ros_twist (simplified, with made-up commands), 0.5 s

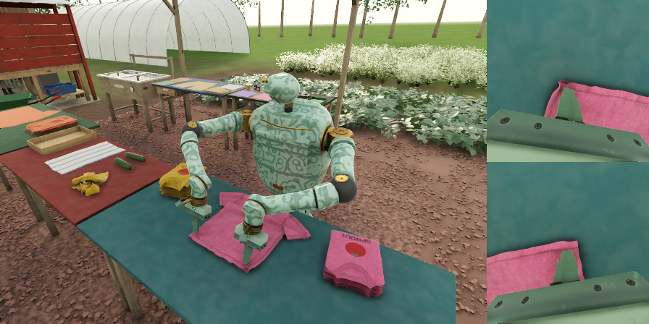R 606 -135 40, 25 0 -97, 1 -100 0, 0. L 610 126 41, 26 -1 -97, 0 -100 2, 0. Base. Camera 1122 503 786, -70 -53 -48, -59 81 -2

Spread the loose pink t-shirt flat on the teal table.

right_twist: {linear: {x: 0.000, y: 0.000, z: -0.024}, angular: {x: 0.00, y: 0.00, z: 0.00}}
right_gripper: {position: 0.000}
left_twist: {linear: {x: -0.001, y: 0.000, z: -0.025}, angular: {x: 0.00, y: 0.00, z: 0.00}}
left_gripper: {position: 0.000}
cmd_vel: {linear: {x: 0.000, y: 0.000}, angular: {z: 0.000}}
